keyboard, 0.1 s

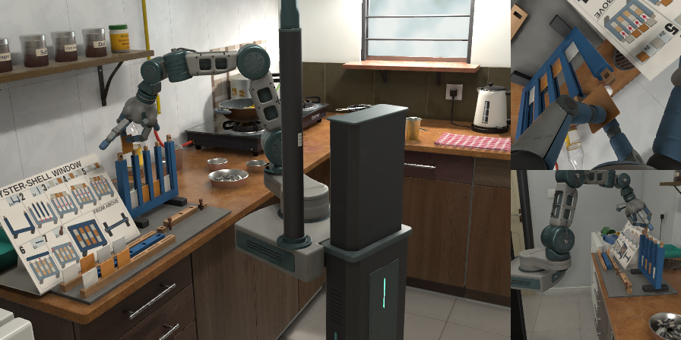R -412 438 1748, -44 87 24, -76 -50 42, 0, tips 0 5 148, 126 0 136, 0 19 158, -127 0 135. Base. Camera 1548, -1 30 95, 100 4 0

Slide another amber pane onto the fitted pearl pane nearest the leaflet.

> f7
